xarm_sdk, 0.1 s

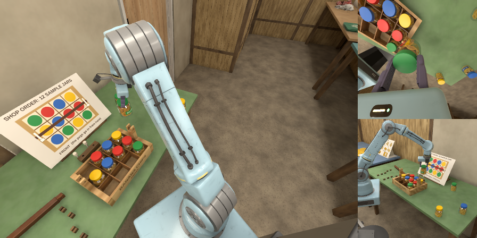R 608 38 280, 5 21 -98, 97 -25 0, 46. Base. Camera 4 140 751, 55 -38 -75, -57 -82 0
arm.set_servo_cartesian([608.0, 38.1, 279.6, -179.9, -12.5, 75.2])
arm.set_gripper_position(545)
base.move(0.0, 0.0, 0.0)

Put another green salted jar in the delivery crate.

arm.set_servo_cartesian([590.3, 88.1, 292.6, -179.8, -12.5, 75.2])
arm.set_gripper_position(429)
base.move(0.0, 0.1, 0.0)
